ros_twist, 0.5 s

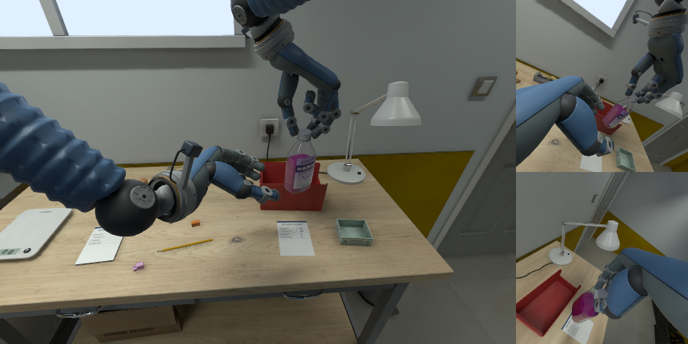R 721 -181 353, -2 0 -100, 4 -100 0, 27, tips 28 49 197, 41 100 199, 10 103 199, -19 69 90. L 593 -55 273, 22 -86 -47, -97 -25 0, 84, tips 26 -20 198, 37 -130 199, 7 -130 200, -22 -131 194. Camera 111 -6 614, 84 -7 -55, -8 -100 0

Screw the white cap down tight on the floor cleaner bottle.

right_twist: {linear: {x: 0.202, y: -0.011, z: -0.005}, angular: {x: 0.01, y: 0.00, z: 0.37}}
right_gripper: {position: 0.011}
right_thumb: {thumb_x: 0.000, thumb_y: 0.012, thumb_z: -0.006}
right_index: {index_x: 0.000, index_y: -0.005, index_z: -0.003}
right_middle: {middle_x: 0.000, middle_y: -0.006, middle_z: -0.003}
right_ring: {ring_x: 0.000, ring_y: 0.000, ring_z: 0.000}
left_twist: {linear: {x: -0.001, y: 0.000, z: 0.000}, angular: {x: 0.00, y: 0.00, z: 0.00}}
left_gripper: {position: 0.085}
left_thumb: {thumb_x: 0.000, thumb_y: 0.000, thumb_z: 0.000}
left_index: {index_x: 0.000, index_y: 0.000, index_z: 0.000}
left_middle: {middle_x: 0.000, middle_y: 0.000, middle_z: 0.000}
left_ring: {ring_x: 0.000, ring_y: 0.000, ring_z: 0.000}
